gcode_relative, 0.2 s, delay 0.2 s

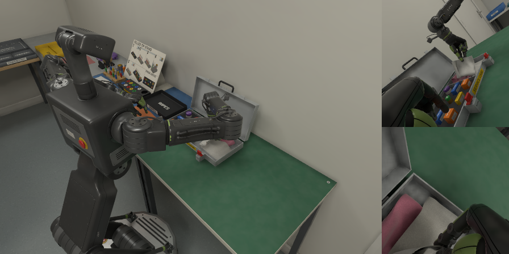R 508 -204 93, 7 40 -91, -15 -90 -41, 0, tips 13 39 125, 23 50 126, 7 53 127, -10 43 56, -22 41 51. L 396 210 126, 22 -45 -86, -36 78 -50, 19, tips 15 -23 124, 15 -70 126, 7 -44 74, -10 -40 66, -21 -39 60. Base. Camera -328 -752 937, 60 51 -62, 63 -78 -2

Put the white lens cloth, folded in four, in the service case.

T1 G91 G1 X-1.3 Y-9.5 Z-4.8 A0.9 B0.0 C0.0 S0.0
T2 G91 G1 X0.0 Y0.0 Z0.0 A0.0 B0.0 C0.0 S17.9
